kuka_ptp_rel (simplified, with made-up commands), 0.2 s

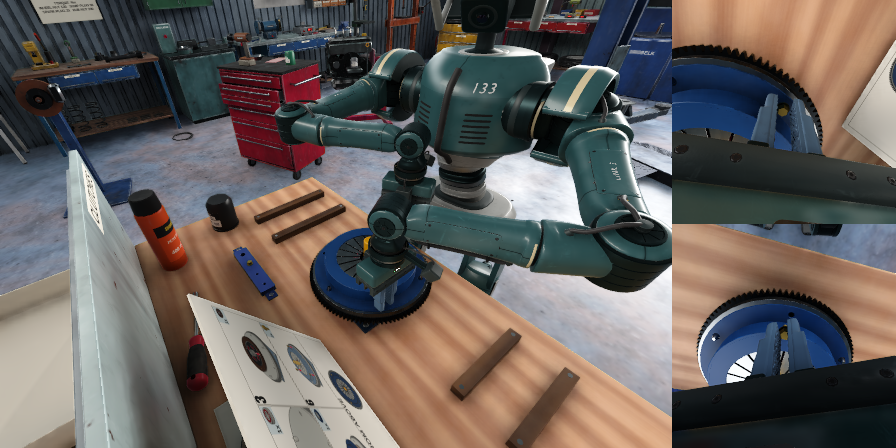R joints 83 14 -91 125 -97 91 -89, 262 1 133, -1 0 -100, -34 94 0, 10. L joints 76 31 -85 98 -103 89 153, 456 102 91, 2 1 -100, 100 -8 2, 16. Torso joints 484. Base. Camera 777 347 593, -52 -61 -60, -74 68 -5

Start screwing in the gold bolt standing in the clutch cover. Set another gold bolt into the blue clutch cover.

R: PTP_REL {A1 -1.81, A2 -0.78, A3 -2.45, A4 -1.37, A5 -3.00, A6 -1.50, A7 -1.29}
R: GRIP(0.0)
